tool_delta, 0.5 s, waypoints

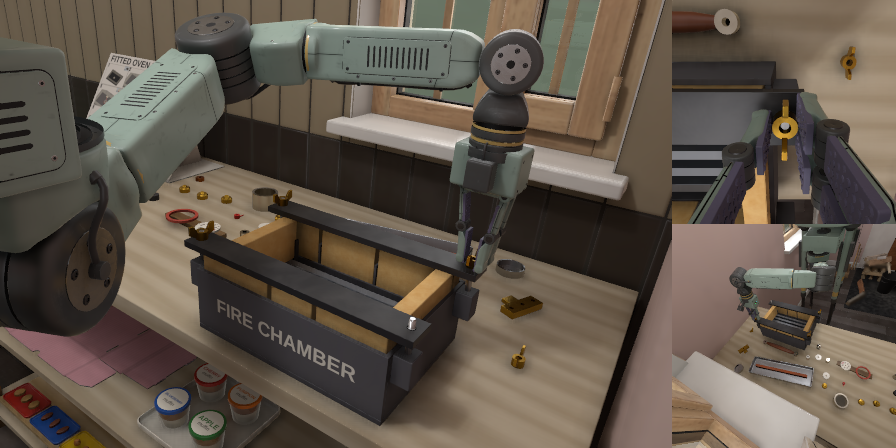R 204 304 616, 0 100 0, 81 0 -58, 17. Base. Camera 463, 2 41 91, 100 -6 0

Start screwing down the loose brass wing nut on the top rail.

R499500489500500500508 B500500500
